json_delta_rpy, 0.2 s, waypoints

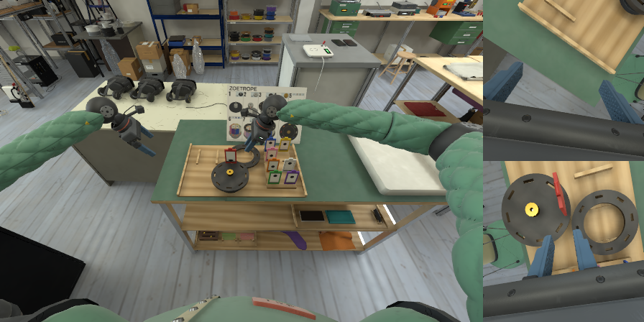R 721 -20 187, 0 43 -90, 100 -1 0, 28. L 722 391 194, 16 -41 -90, -93 -37 0, 110. Base. Head 0 48. Camera 143 5 743, 66 0 -75, 1 -100 0

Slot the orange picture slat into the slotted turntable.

{"right": {"position": {"x": -6.8, "y": -94.7, "z": -25.5}, "rotation": {"roll": 0.1, "pitch": 0.1, "yaw": -0.4}}, "left": {"position": {"x": 0.5, "y": 0.6, "z": -0.9}}, "base": {"forward": 0.0, "left": -0.1, "turn_left": -0.1}, "head": {"pan": 0.0, "tilt": -0.1}}
